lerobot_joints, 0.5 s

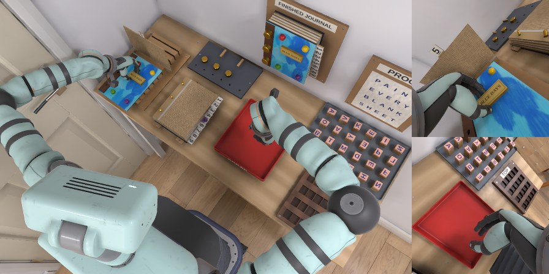R joints 103 49 -92 99 -101 83 -36, 491 -52 120, 10 65 -75, -13 -74 -66, 19, tips 12 24 104, 20 55 105, 5 56 105. L joints 37 96 -49 102 88 -38 34, 486 459 55, 0 -1 -100, -100 7 0, 24, tips 12 -20 104, 20 -57 105, 5 -57 105. Torso joints 243. Base. Camera 163 -223 1029, 24 29 -92, 54 -83 -12
{"right_j1.pos": 102.5, "right_j2.pos": 48.8, "right_j3.pos": -91.7, "right_j4.pos": 99.5, "right_j5.pos": -101.5, "right_j6.pos": 83.0, "right_j7.pos": -35.7, "right_grip.pos": 24, "right_thumb_x.pos": 12.5, "right_thumb_y.pos": 23.6, "right_thumb_z.pos": 104.2, "right_index_x.pos": 20.0, "right_index_y.pos": 55.5, "right_index_z.pos": 105.2, "right_middle_x.pos": 5.4, "right_middle_y.pos": 55.6, "right_middle_z.pos": 105.2, "left_j1.pos": 37.0, "left_j2.pos": 96.3, "left_j3.pos": -49.4, "left_j4.pos": 102.3, "left_j5.pos": 88.2, "left_j6.pos": -37.8, "left_j7.pos": 33.6, "left_grip.pos": 30, "left_thumb_x.pos": 12.4, "left_thumb_y.pos": -20.1, "left_thumb_z.pos": 104.5, "left_index_x.pos": 20.3, "left_index_y.pos": -56.5, "left_index_z.pos": 105.4, "left_middle_x.pos": 5.4, "left_middle_y.pos": -56.7, "left_middle_z.pos": 105.2, "t1.pos": 243.3, "forward.pos": 0.0, "left.pos": 0.0, "turn_left.pos": 0.0}

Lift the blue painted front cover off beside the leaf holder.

{"right_j1.pos": 103.2, "right_j2.pos": 26.0, "right_j3.pos": -92.6, "right_j4.pos": 68.5, "right_j5.pos": -98.8, "right_j6.pos": 86.3, "right_j7.pos": -49.6, "right_grip.pos": 25, "right_thumb_x.pos": 12.3, "right_thumb_y.pos": 23.4, "right_thumb_z.pos": 104.3, "right_index_x.pos": 20.2, "right_index_y.pos": 56.0, "right_index_z.pos": 105.5, "right_middle_x.pos": 5.4, "right_middle_y.pos": 55.8, "right_middle_z.pos": 105.3, "left_j1.pos": 36.8, "left_j2.pos": 103.3, "left_j3.pos": -47.1, "left_j4.pos": 106.1, "left_j5.pos": 104.3, "left_j6.pos": -37.0, "left_j7.pos": 15.6, "left_grip.pos": 46, "left_thumb_x.pos": 12.4, "left_thumb_y.pos": -13.9, "left_thumb_z.pos": 104.5, "left_index_x.pos": 20.3, "left_index_y.pos": -64.1, "left_index_z.pos": 105.5, "left_middle_x.pos": 5.3, "left_middle_y.pos": -64.2, "left_middle_z.pos": 105.2, "t1.pos": 243.3, "forward.pos": 0.0, "left.pos": 0.0, "turn_left.pos": 0.0}
